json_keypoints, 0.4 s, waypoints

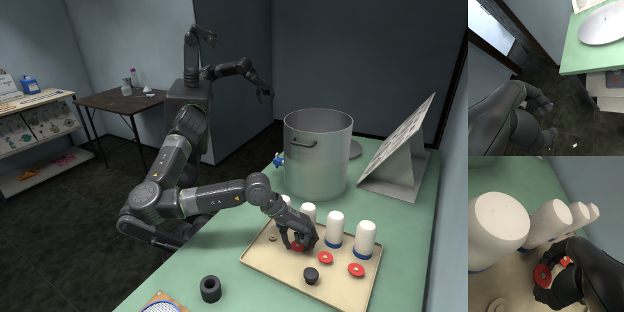R 363 -568 21, -1 -14 -99, 100 -5 0, 34, tips 15 23 124, 24 72 125, 7 71 125, -10 40 63, -21 39 58. L 383 331 161, 0 0 -100, -100 0 0, 26, tips 15 -26 124, 24 -67 125, 6 -67 125, -10 -41 66, -21 -39 60. Base. Camera 220 -1144 641, -2 88 -48, 100 -2 -8
{"right": {"points": [364.0, -551.1, 139.5, 336.4, -566.3, 20.6, 390.0, -569.0, 20.7], "thumb": [15.2, 22.8, 124.1], "index": [23.7, 71.5, 125.3], "middle": [6.5, 71.3, 125.4], "ring": [-9.8, 40.5, 63.5], "little": [-21.2, 39.1, 57.7]}, "left": {"points": [383.3, 331.0, 281.0, 360.5, 330.7, 160.9, 406.4, 330.8, 161.0], "thumb": [14.6, -26.3, 124.4], "index": [23.7, -67.2, 125.2], "middle": [6.5, -67.2, 125.3], "ring": [-9.6, -40.7, 65.8], "little": [-20.9, -38.9, 59.8]}, "base": [0.0, 0.0, 0.000]}

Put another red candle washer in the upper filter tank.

{"right": {"points": [364.5, -551.1, 165.6, 344.5, -566.6, 46.7, 383.0, -568.6, 46.7], "thumb": [15.6, 31.1, 122.5], "index": [22.9, 66.1, 124.4], "middle": [6.5, 66.6, 123.5], "ring": [-9.8, 40.5, 58.7], "little": [-20.7, 40.0, 54.8]}, "left": {"points": [383.3, 330.9, 281.0, 360.6, 330.6, 161.0, 406.4, 330.7, 161.1], "thumb": [14.7, -26.1, 124.4], "index": [24.1, -68.0, 124.9], "middle": [6.5, -67.3, 125.3], "ring": [-9.7, -40.8, 65.8], "little": [-21.1, -39.3, 59.4]}, "base": [0.0, 0.0, 0.001]}
